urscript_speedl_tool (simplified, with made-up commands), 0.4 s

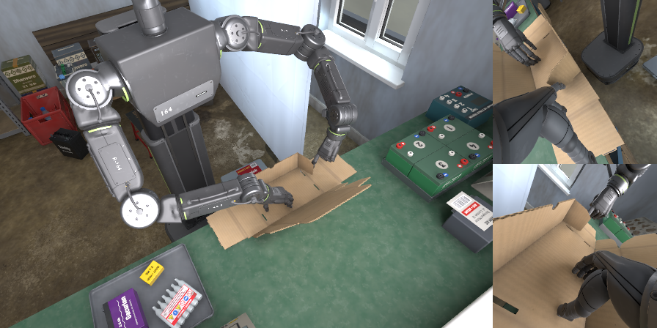R 39 841 539, 1 100 0, 90 -1 45, 56, tips 12 4 104, 18 72 105, 3 73 105, -10 74 102, -24 76 92. L 245 814 722, 33 91 27, 70 -42 58, 81, tips 15 26 96, 22 -120 81, 4 -34 54, -8 -32 50, -20 -31 45. Base. Camera 1616, -6 75 65, 100 8 0

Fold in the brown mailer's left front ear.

right: speedl(in_tool([-0.001, 0.000, 0.000, 0.00, 0.00, 0.00]), a=5)
right: rq_move(82)
right: set_thumb([0.000, 0.000, 0.000])
right: set_index([0.000, 0.000, 0.000])
right: set_middle([0.000, 0.000, 0.000])
right: set_ring([0.000, 0.000, 0.000])
right: set_little([0.000, 0.000, 0.000])
left: speedl(in_tool([0.039, -0.128, -0.054, 0.00, -0.14, 0.33]), a=5)
left: rq_move(1)
left: set_thumb([0.000, 0.000, 0.000])
left: set_index([0.009, 0.001, 0.003])
left: set_middle([0.000, 0.000, 0.000])
left: set_ring([0.000, 0.000, 0.000])
left: set_little([0.000, 0.000, 0.000])
set_base([0.000, 0.000, 0.000])
